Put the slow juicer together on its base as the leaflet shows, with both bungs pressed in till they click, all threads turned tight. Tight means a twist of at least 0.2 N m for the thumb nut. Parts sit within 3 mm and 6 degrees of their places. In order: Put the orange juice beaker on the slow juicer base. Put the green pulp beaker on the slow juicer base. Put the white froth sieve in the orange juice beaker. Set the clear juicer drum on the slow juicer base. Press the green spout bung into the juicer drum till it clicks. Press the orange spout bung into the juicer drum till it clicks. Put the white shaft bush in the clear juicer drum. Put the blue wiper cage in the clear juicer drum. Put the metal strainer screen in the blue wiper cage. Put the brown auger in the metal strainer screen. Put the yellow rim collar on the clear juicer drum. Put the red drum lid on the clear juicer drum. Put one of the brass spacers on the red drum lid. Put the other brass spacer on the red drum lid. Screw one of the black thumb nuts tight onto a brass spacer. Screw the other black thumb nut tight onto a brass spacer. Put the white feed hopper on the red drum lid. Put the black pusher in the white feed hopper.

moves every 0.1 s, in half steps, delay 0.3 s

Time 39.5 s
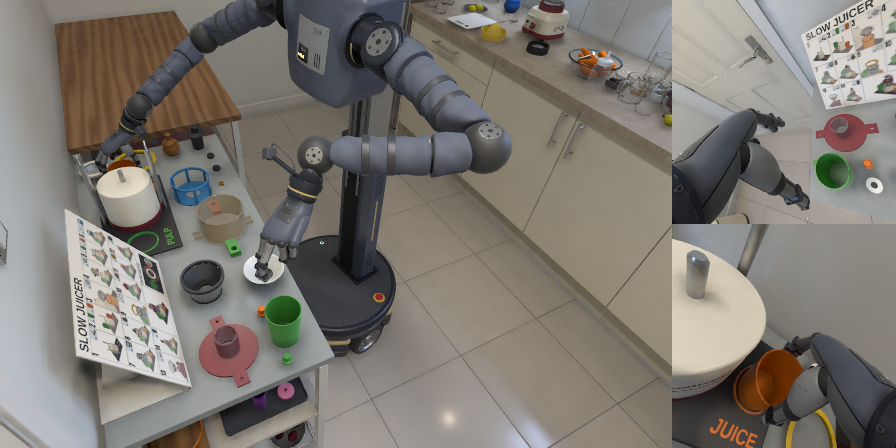C544 R333718534498600499411498454089t515494625i524598626m506597625r490542556l478542551e398638607 L478665398500600500554500584096t515512623i524395624m506394625r490460566l479461560e573609418

Rr500500502l501499504
Rt499499500l501499504
Rr500500502
Rr500500502
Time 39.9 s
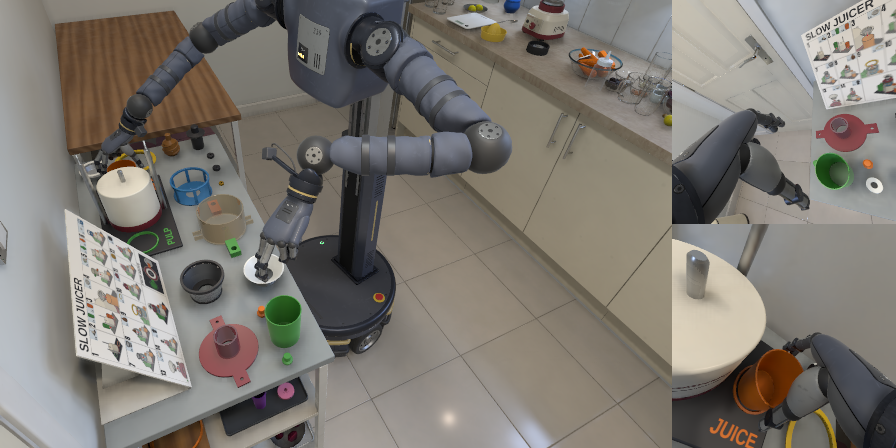C544 R333718534498600499411498454096t516489623i524605624m506606625r490541561l478540555e398638607 L478665398500600500554500584096t515512623i524395624m506394625r490460566l479461560e573609418

Rr500500502l500500501
R500492500r500500502
R503478501r500500502
R501458502500504500500
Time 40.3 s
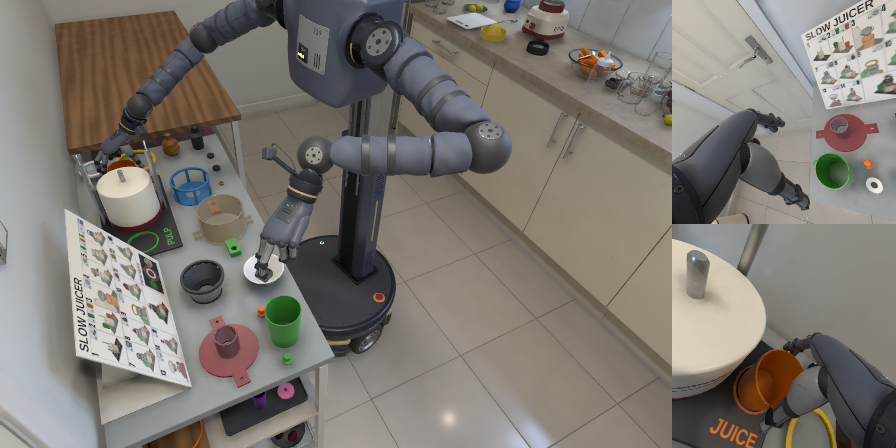C544 R333718534498600499411498454096t515488623i524605624m506606625r490541564l478539559e398638607 L478665398500600500554500584096t515512623i524395624m506394625r490460566l479461560e573609418

R495438504500510500500
R482428509499520498500
R465426519499530498500
R452436524500534500500
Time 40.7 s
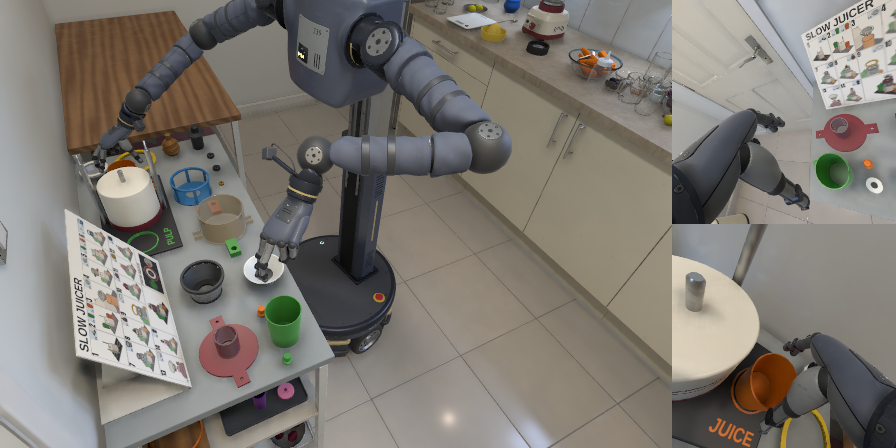C544 R333709534498600499409498458096t515488623i524605624m506606625r490540566l478539559e397635610 L478665398500600500554500584096t515512623i524395624m506394625r490460566l479461560e573609418

R442452533502536499500
R439464536501538497500
R437472537499538498500
R435478537500536500500
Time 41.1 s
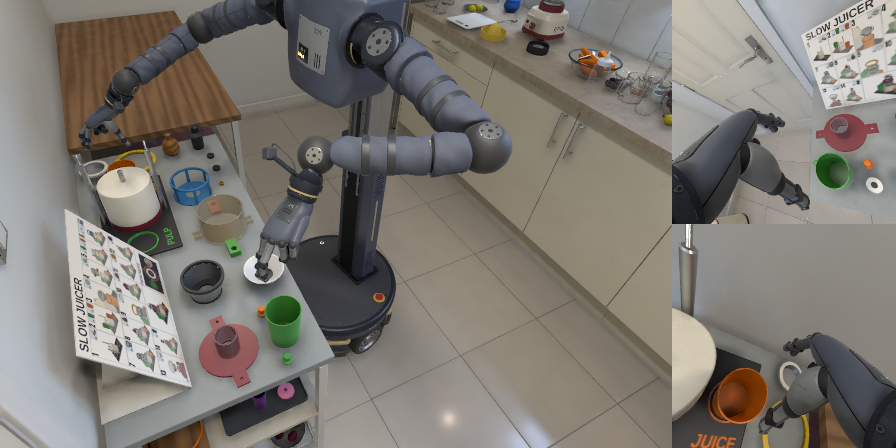C544 R323696540499600499402499481096t515488623i524605624m506606625r490540566l478539559e395631609 L478665398500600500554500584096t515512623i524395624m506394625r490460566l479461560e573609418

R432482541503536501500e482492462
R431480543502536499500
R432474545500534500500
R442474539500528500500
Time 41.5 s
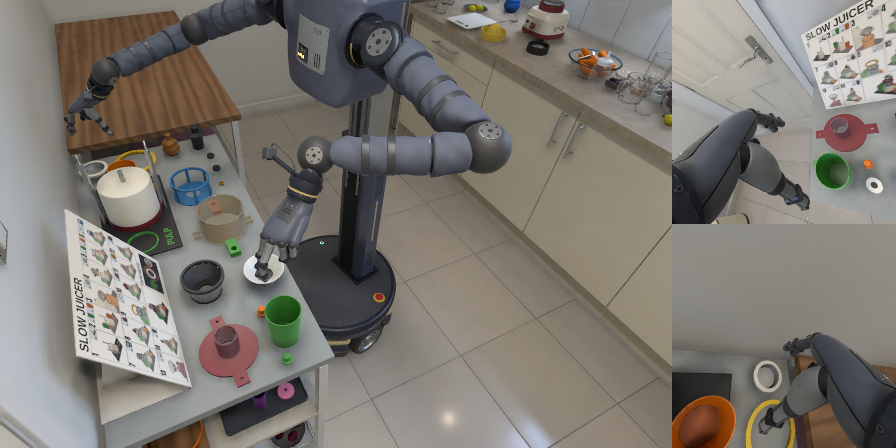C544 R309690548500600500400500509096t515488623i524605624m506606625r490540566l478539559e392630602 L478665398500600500554500584096t515512623i524395624m506394625r490460566l479461560e573609418

R458476528501518502500
R476482516503510501500
R490490508
R498498501
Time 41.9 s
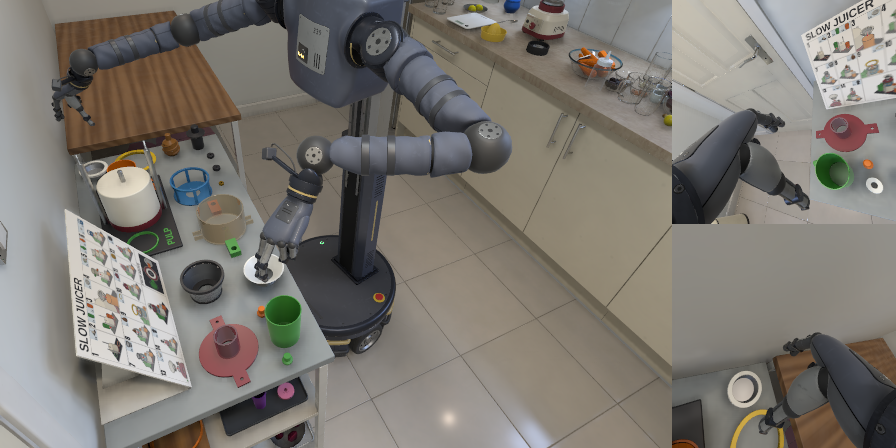C544 R297685556500600499404501530096t515488623i524605624m506606625r490541566l478539559e388627594 L478665398500600500554500584096t515512623i524395624m506394625r490460566l479461560e573609418

hold
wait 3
R500506500e499504503 L500506500e500508500
R500518500e499516503 L500518500e500518500
R500528500e501530502 L500530500e500530500
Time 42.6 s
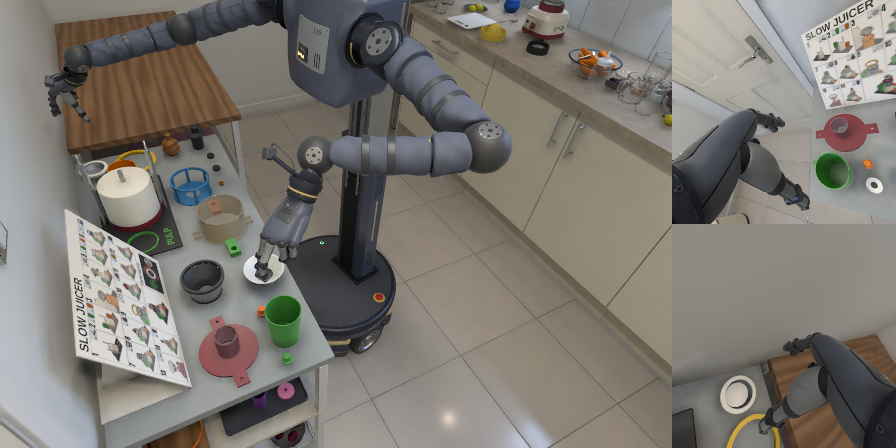C544 R295684557500600500405500531096t515488623i524605624m506606625r490541566l478539559e387627592 L478665398500600500554500584096t515512623i524395624m506394625r490460566l479461560e573609418

R500538500e501540502 L500538500e500538500
R500550500e502546499 L500548500e500546500
R500558500e501550497 L500556500e500550500
R500550500e501546497 L500550500e500546500
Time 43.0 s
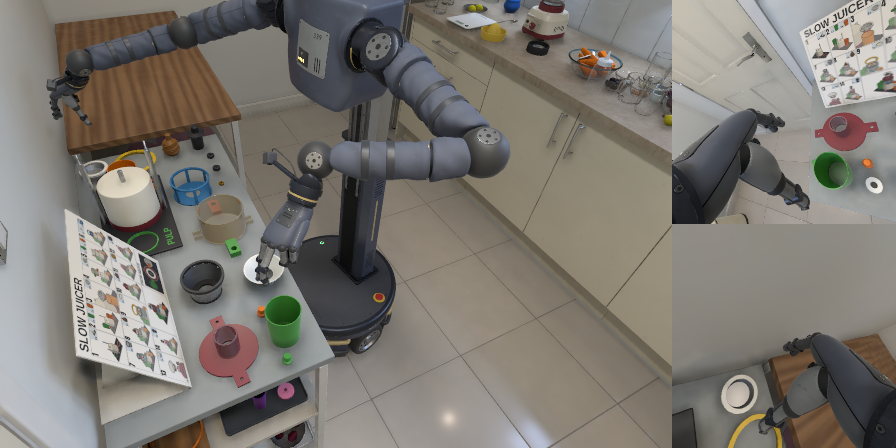C544 R295689557500600500405500531096t515488623i524605624m506606625r490540566l478539559e387633592 L478670398500600500554500584096t515512623i524395624m506394625r490460566l479461560e573615418

R500542500e500542500 L500544500e500542500
R500538500e501542502 L500540500e500542500
R500544500e501544502 L500544500e500544500
R500544500e501544502 L500542500e500544500
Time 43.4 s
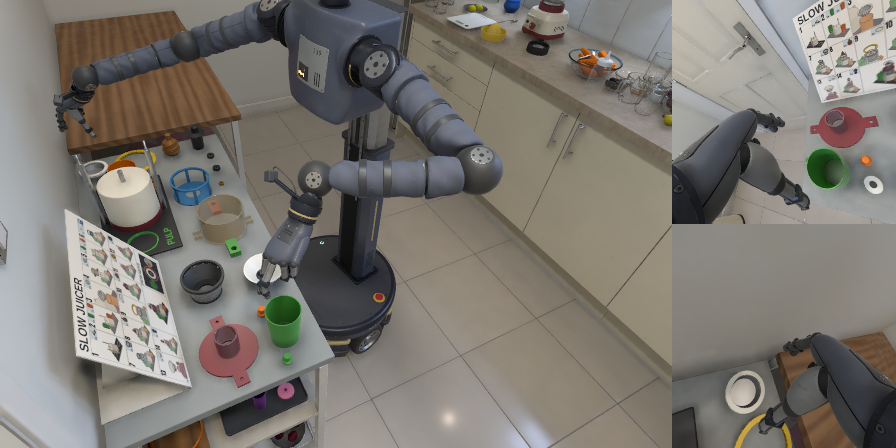C544 R295700557500600500405500531096t515488623i524605624m506606625r490541566l478539559e387643592 L478681398500600500554500584096t515512623i524395624m506394625r490460566l479461560e573625418

R500544500e501544502 L500544500e501544502
R500544500e500544500 L500544500e501544502
R501544502e500544500 L501544502e500544500
R500542500e500544500 L500542500e500544500
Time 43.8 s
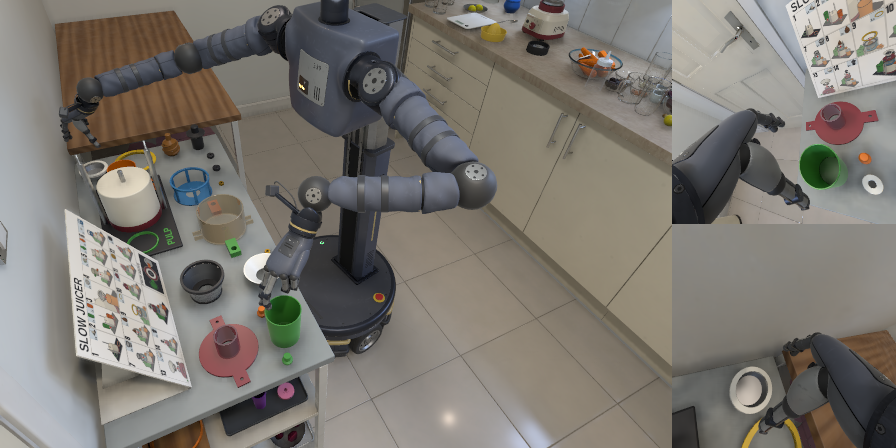C544 R295710557500600500405500531096t515488623i524605624m506606625r490540566l478539559e387653592 L478691398500600500554500584096t515512623i524395624m506394625r490460566l479461560e572635418

R500542500e501544502 L500542500e500544500
R500540500e501544502 L500540500e500544500
R500532500e500540504 L502534499e503540501
R500520500e500528504 L502522499e503528501
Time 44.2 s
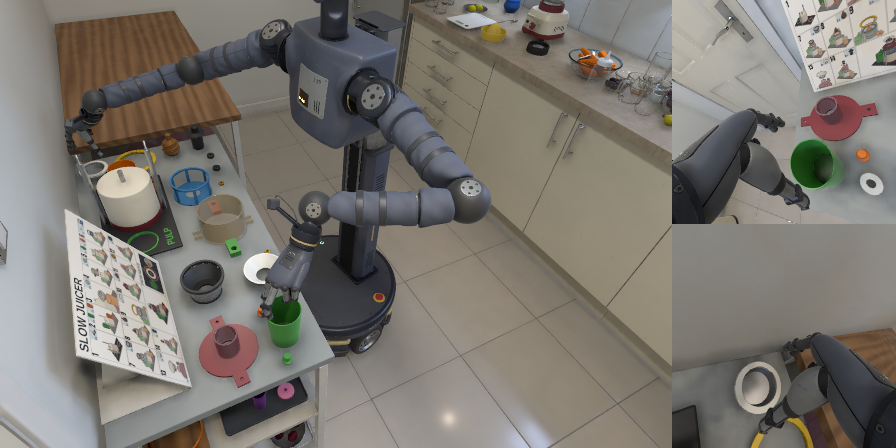C544 R295720557500600500405500531096t515488623i524605624m506606625r490540566l478539559e387662592 L478701398500600500554500584096t515512623i524395624m506394625r490460566l479461560e572645418

R500508500
hold
hold
hold
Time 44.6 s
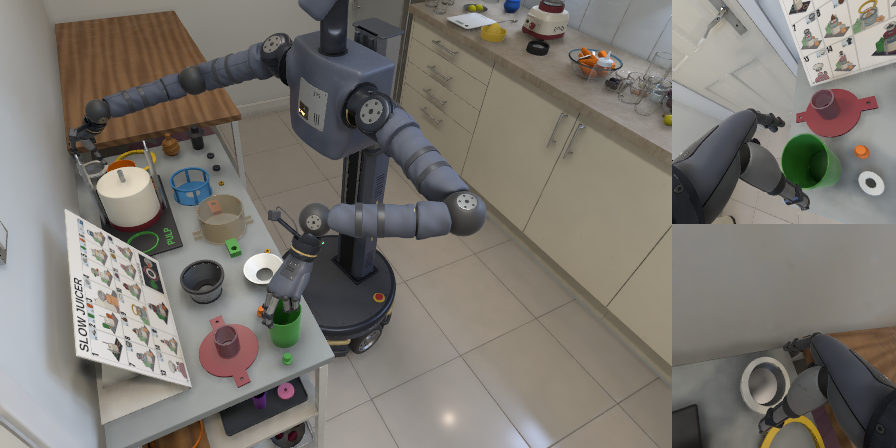C544 R295726557500600500405500531096t515488623i524605624m506606625r490540566l478539559e387668593 L478707398500600500554500584096t515512623i524395624m506394625r490460566l479461560e573651418

hold
L498514505
L496526510
L496536510
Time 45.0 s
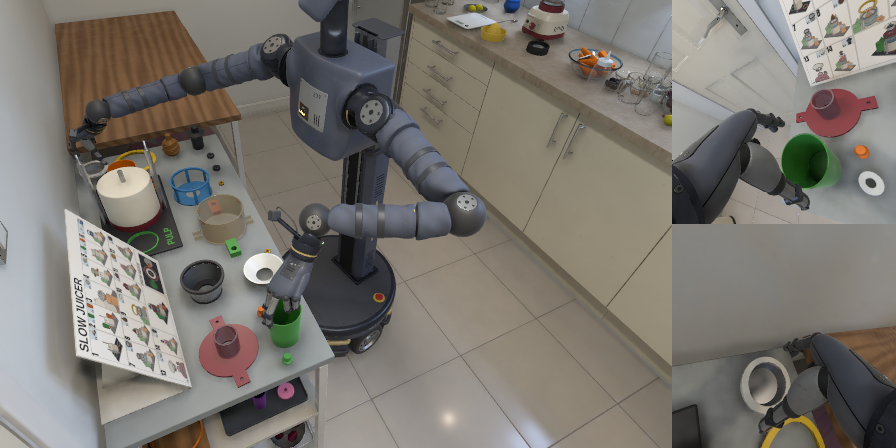C544 R295726557500600500405500531096t515488623i524605624m506606625r490541566l478539559e387668592 L478707398500600500554500584096t515512623i524395624m506394625r490460566l479461560e573651418

L496542506
L497536503
L499526503
L501512502
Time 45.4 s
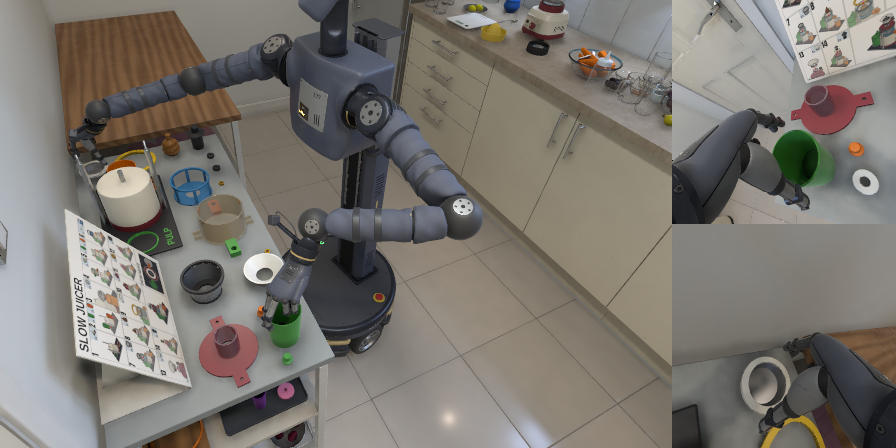C544 R295726557500600500405500531096t515488623i524605624m506606625r490541566l478539559e387668592 L477714400500600500554500584096t515512623i524395624m506394625r490460566l479461560e571654418

hold
L500500500
hold
Lt500496501i500507501m500504500
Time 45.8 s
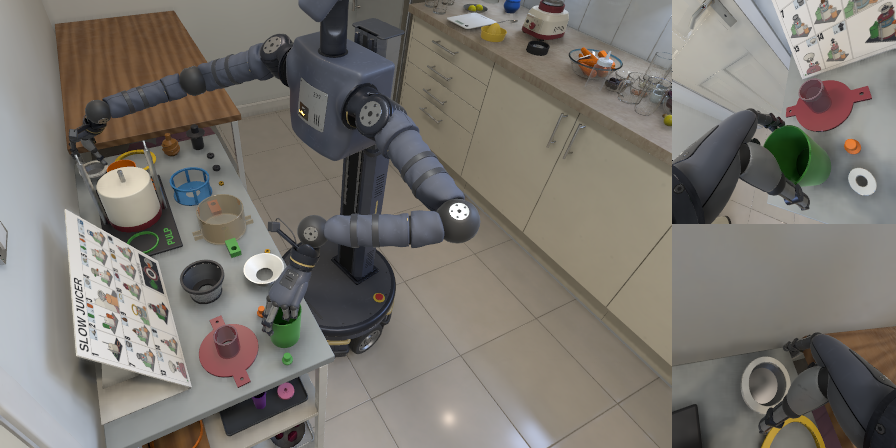C544 R295726557500600500405500531096t515488623i524605624m506606625r490541566l478539559e387668592 L477717400500600500554500584096t515512623i524395624m506394625r490460566l479461560e571656418

L501498497t500495501i500508501m500505500
Lt500496501i500507501m500505500
Lt500493501i500505500m500505500
Lt500494500i500505500m500505500
Lm500505500
Lt500501500i500499500m500505500
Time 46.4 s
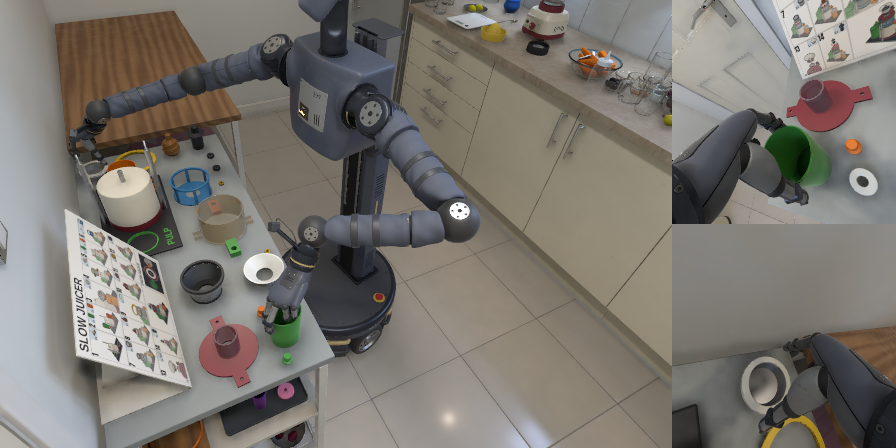C544 R295726557500600500405500531096t515488623i524605624m506606625r490540566l478539559e387668592 L477717400500600500554500584090t515507624i524403626m506400625r490460566l479461560e571655418

Lm500505500
Lm500505500
Lm500505500
L500498500t500491501i500504500m500503500r500500499l500500499
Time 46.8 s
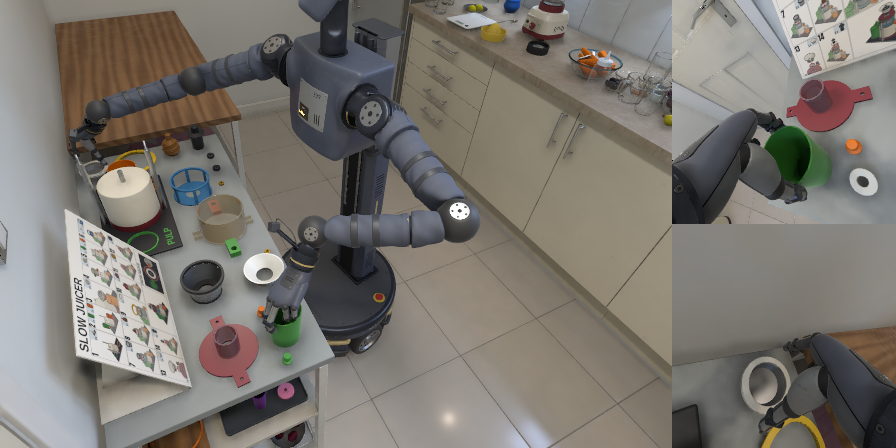C544 R295726557500600500405500531096t515488623i524605624m506606625r490540566l478539559e387668592 L477717400500600500554500584085t515505624i524404625m506406625r490460566l479461560e571655418

L500486500t500481502i499509501m500506500r500500497l500500497
L496470502t500474501i499512501m500510499l501500497
L485456511t500478501m500512499r500500497
L470446521500502500500t500478501i499512501m500513499r500500497l501499498
L447442535500508500500l501500498
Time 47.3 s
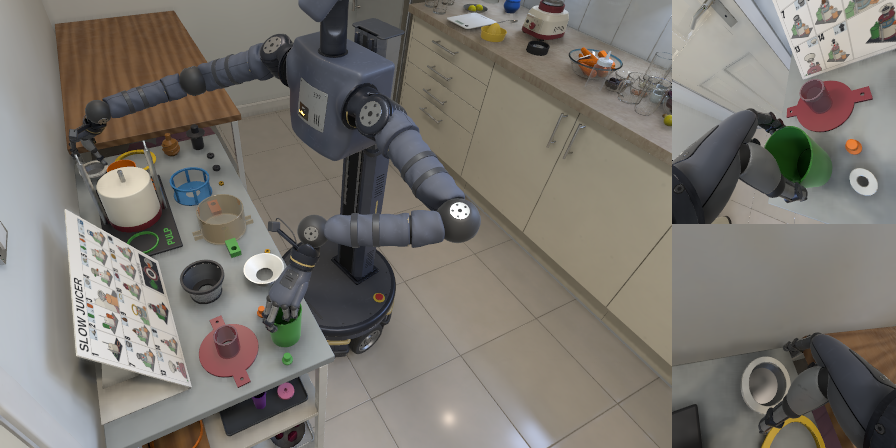C544 R295726557500600500405500531096t515488623i524605624m506606625r490541566l478539559e387668592 L477715399500600500554500584081t515502625i524406625m506406625r490460564l479461558e571655418

L431442548500514500500r500500497l500500498
L424448557500518500500t501479501r500500497l500500498
L421454561500520500500
L419464566500522500500r500499497l500499498
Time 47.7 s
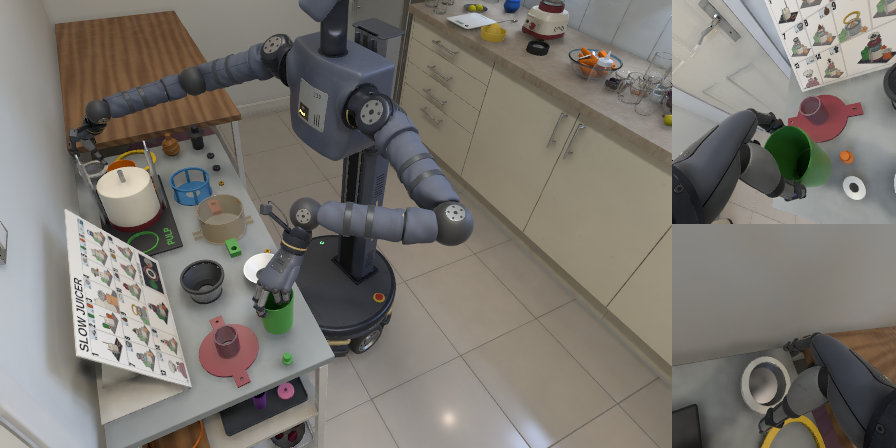C544 R295726557500600500405500531096t515488623i524605624m506606625r490541566l478539559e387668592 L468704405500600500558500582080t515501625i524406626m506406625r490460561l479460556e561659415

L420472568500524500500e402520493
L419480570500526500500e404514498
L419486572500526500500r500499499l500499498
L418492573500526500500
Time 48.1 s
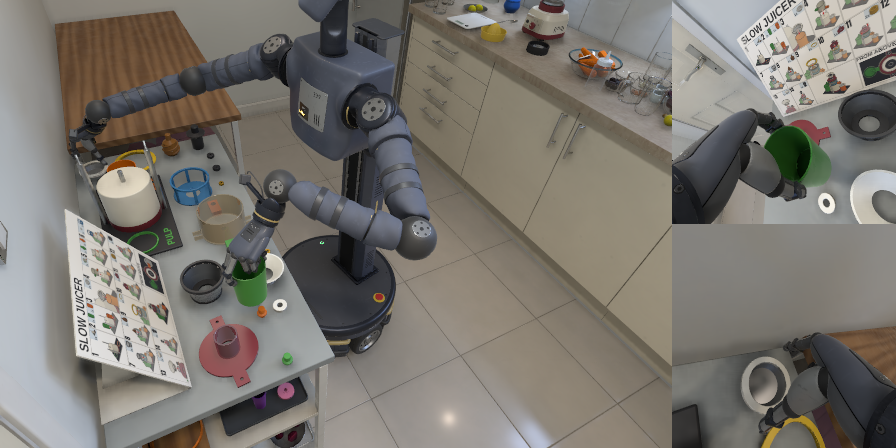C544 R295726557500600500405500531096t515488623i524605624m506606625r490541566l478539559e387668592 L451695419500600500570500572080t515501625i524406626m506407625r490459558l479459553e541666412

L417496571501528502500
L416502569501528502500t500479501r499499499
L415504567501526502500
L415508566500524500500e416500528
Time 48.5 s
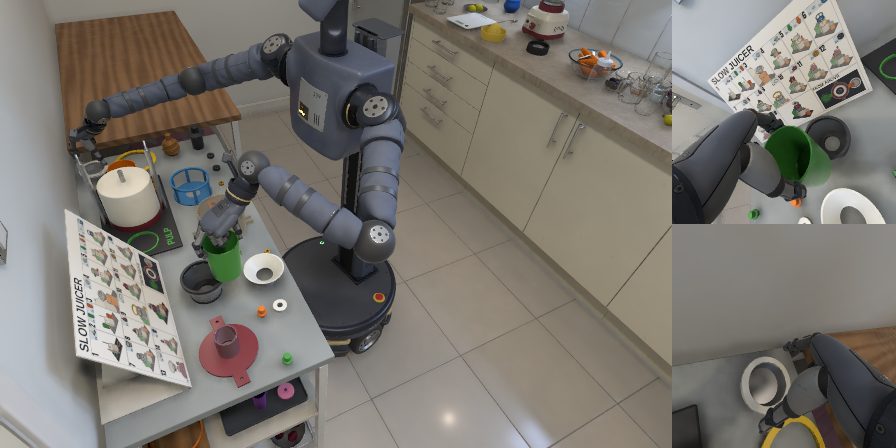C544 R295726557500600500405500531096t515488623i524605624m506606625r490541566l478539559e387668592 L433692434500600500583500556080t515501625i524406626m506407625r490458557l478458551e519669414

L411510563500524500500
L410512559501524502500
L409514557501522502500
L407516553501518502500
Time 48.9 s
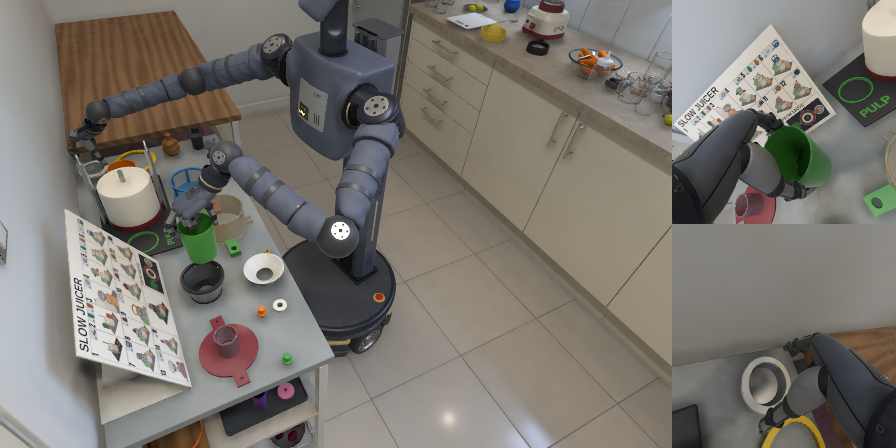C544 R295726557500600500405500531096t515488623i524605624m506606625r490540566l478539559e387668592 L413693449501600500592499539080t515501625i524406626m506407625r490458556l478458551e500670421

L406516550501516502500
L405520548
L404522546
L409524542499500503500e433482569
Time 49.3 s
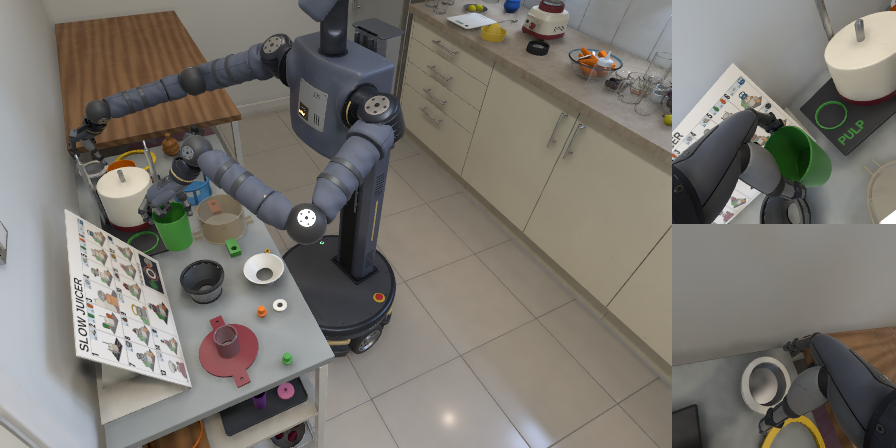C544 R295726557500600500405500531096t515488623i524605624m506606625r490541566l478539559e387668592 L393697461501600500597499524080t515501625i524406626m506407625r490458556l478458551e483670432

L418526536e442472563
L439526525e458470545
L464524513e474478526
L484514502e487490512
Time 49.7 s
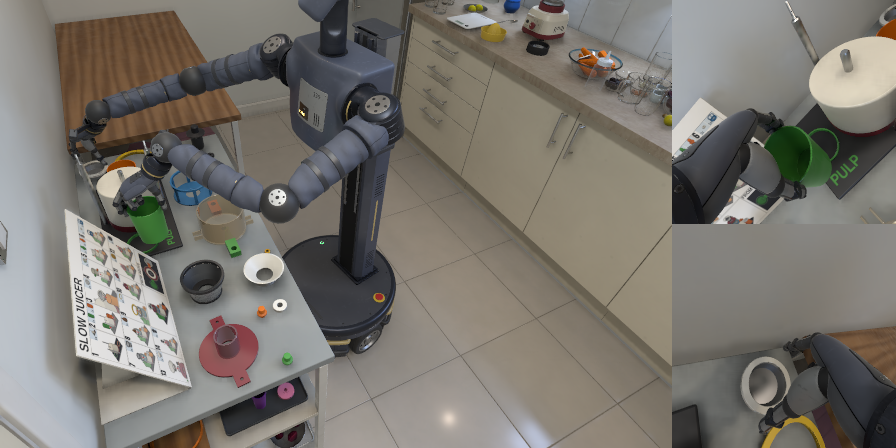C544 R295726557500600500405500531096t515488623i524605624m506606625r490541566l478539559e387668592 L372702471501600500598499521080t515501625i524406626m506407625r490458556l478458551e468665447

Le496496502
hold
hold
L498514494501502502500e502498495
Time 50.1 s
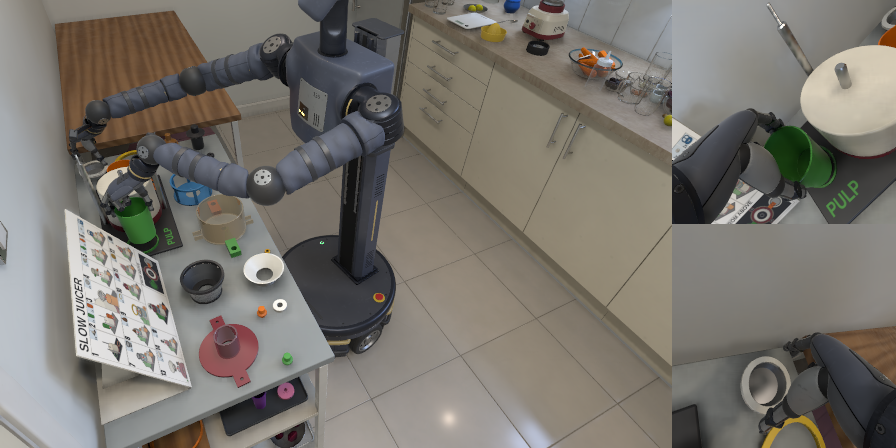C544 R295726557500600500405500531096t515488623i524605624m506606625r490541566l478539559e387668592 L365706474500600500598500521080t515501625i524406626m506407625r490458556l478458551e465662451

L498528490e503498492
L498530490501500502500e504500494
L500526496503500501500e501500497
L502522499e501496497
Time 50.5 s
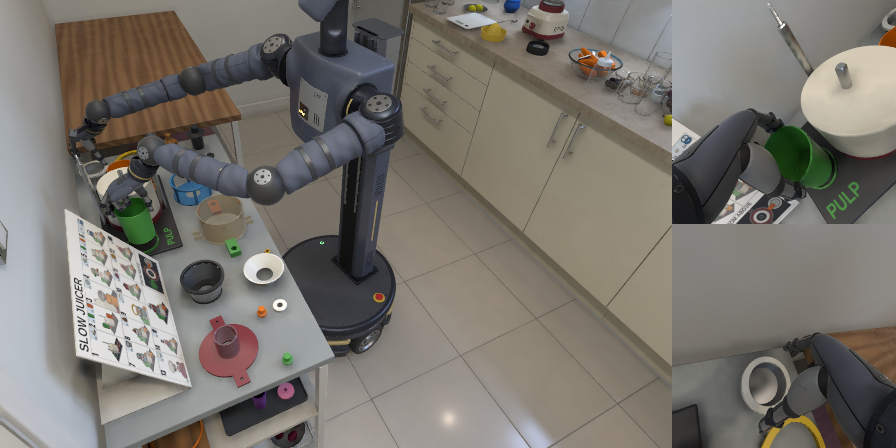C544 R295726557500600500405500531096t515488623i524605624m506606625r490541566l478539559e387668592 L365708473499600500598501520080t515501625i524406626m506407625r490458556l478458551e465662450

L502518499e499496498
hold
hold
L500502500
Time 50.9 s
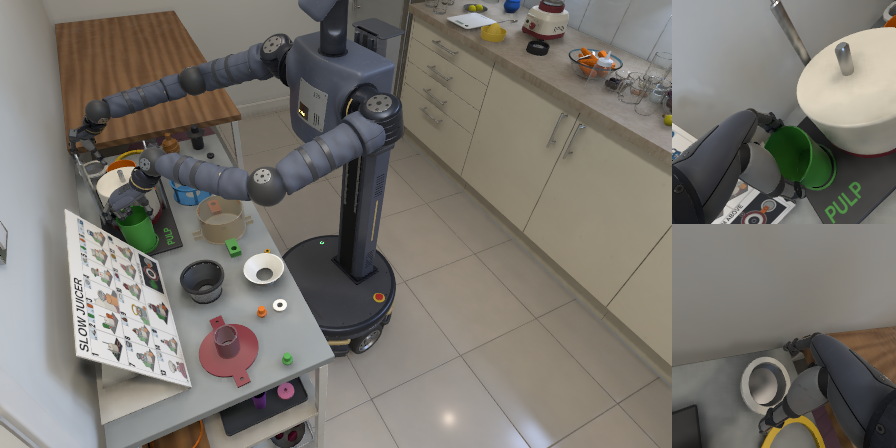C544 R295726557500600500405500531096t515488623i524605624m506606625r490541566l478539559e387668592 L365714472499600501598501520080t515501625i524406626m506407625r490458556l478458551e465661449

hold
R500504500 Lt499484501i499509501m501510500
R500520500 Lt500495501i500503501m500503500
R500540500498500501500 Lt500501500i500499500m500499500
R497546499 Lt500502500i500498500m500498500
R498540501 L500498500t500503500i500497500m500497500
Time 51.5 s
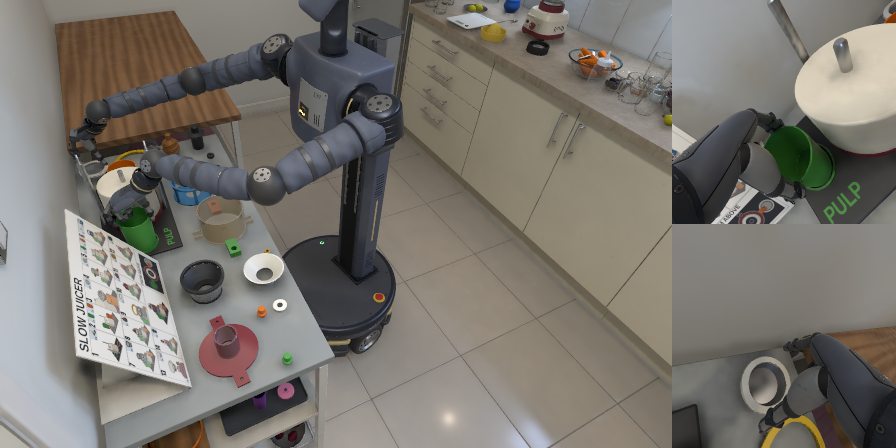C544 R295727557500600500405500531096t515488623i524605624m506606625r490540566l478539559e387669592 L365714472498600501598501520080t515501625i524406626m506406625r490458556l478458551e465661449

R500522500 L500480500t500503500i500496500m500496500e498482494
L500456500t500508499i500491499m500489500r500500503l500502504e495462489
R502498499 L502442499r500501504l500501503e497458486
L502444499r500502507l501502506
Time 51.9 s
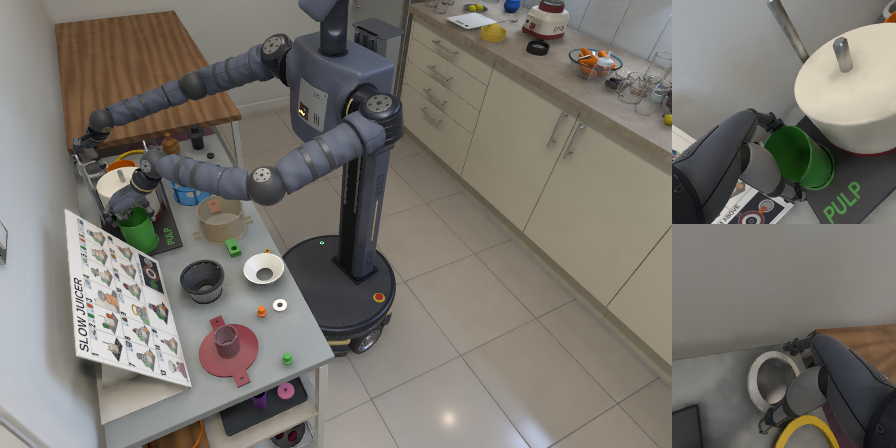C544 R295736557500600499405500531096t515488623i524605624m506606625r490540566l478539559e388672589 L365714472499600501598501520087t515505625i524403626m506404625r490458556l478458551e465660449

L500466500r500500504l501500503
Lr500500504l500500503
Lr500500502l500500502
Lr500500502
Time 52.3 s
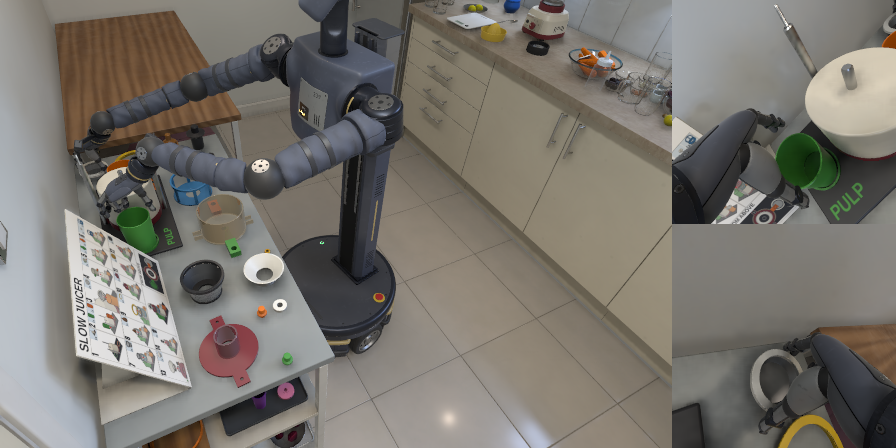C544 R295736557500600499405500531096t515488623i524605624m506606625r490540566l478539559e388672589 L365703472499600501598501520096t515512623i524395624m506394625r490459562l478460556e465653446

Lr500500502
Ll501500501
Lr500501501
hold
hold
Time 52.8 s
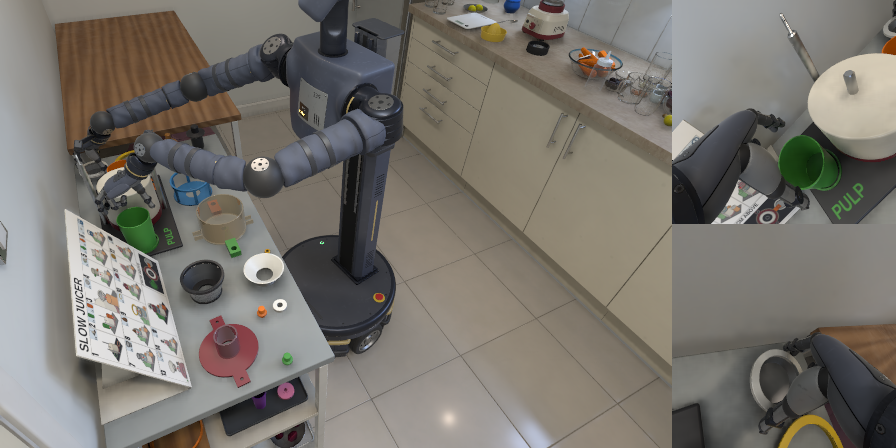C544 R295736557500600499405500531096t515488623i524605624m506606625r490540566l478539559e388672589 L365702472499600501598501520096t515512623i524395625m506393625r490459566l479460559e465653447

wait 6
Rt500506501i500495501m500495500 L520502502500506500500t500488502i500507501m501507500
L545504505500512500500t500482502i500512501m501512500
Rt500507501i500494501m500495500 L571506503500520500500t500484501i500511500m500512500
Rt501501501i500495500m500495500 L588504505500530500500t500489500m500512500
Ri500499500m500495500 L596506508499536498500t500489500i500507499m500512500e565506432
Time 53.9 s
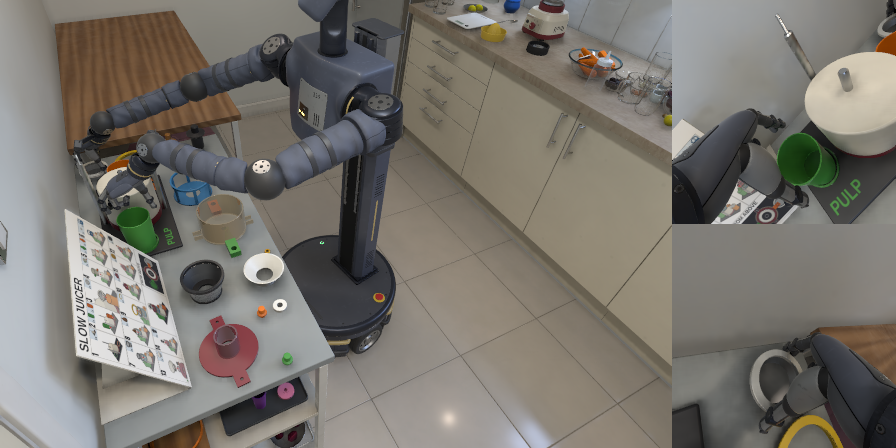C544 R295736557500600499405500531096t514491624i524601625m506603625r490540566l478539559e388672589 L369703473499600501599501516087t515503624i524402627m507400625r490460566l479460559e468654442

Ri500501500m500495500 L593508509499538498500t500486500i500511500m500512500e565500438
Rm500495500 L588510509499538498500t500486500i500512500m500512500
R501498502t499508502i500494501m500497500 L584512511501538497500t500490500i500512500m500512500
R500486500t499517503i500489501m500494500r500500497l501501498 L583514511502540499500t500491500i500512500m500512500
